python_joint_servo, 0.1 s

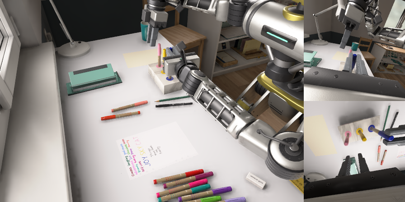R joints 86 73 -60 121 -86 106 -131, 377 -316 171, 19 -1 -98, 5 100 0, 24. L joints 66 13 -81 99 136 -17 112, 342 -220 166, -16 -99 0, -99 16 1, 12. Torso joints 244. Base. Camera 688 410 536, -30 -71 -64, -91 41 -3
right.servo_j([1.492, 1.279, -1.043, 2.107, -1.503, 1.850, -2.280])
right.gripper.move(0.024)
left.servo_j([1.153, 0.222, -1.415, 1.724, 2.377, -0.302, 1.962])
left.gripper.move(0.012)
torso.move(0.244)
base.move(0.000, 0.000, 0.000)

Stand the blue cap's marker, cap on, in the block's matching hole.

left.servo_j([1.140, 0.221, -1.413, 1.719, 2.374, -0.307, 1.952])
left.gripper.move(0.000)
